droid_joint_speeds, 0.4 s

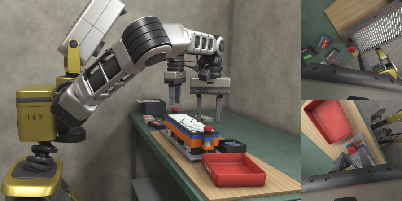R joints 138 42 -125 97 -57 87 154, 437 -226 1010, 1 0 -100, -93 36 0, 42. L joints 110 27 -85 92 108 -103 -153, 431 89 1010, 0 0 -100, -66 -76 0, 42. Torso joints 301. Base. Camera 89 -1013 1195, 21 96 -16, 98 -21 1

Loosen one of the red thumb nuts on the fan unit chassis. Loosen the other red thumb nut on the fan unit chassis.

[-0.08, 0.03, -0.04, 0.10, -0.08, -0.13, 0.05, 0.62, -0.11, 0.04, -0.03, 0.11, -0.09, 0.09, 0.03, 0.62, 0.000, 0.000, 0.000, 0.000]
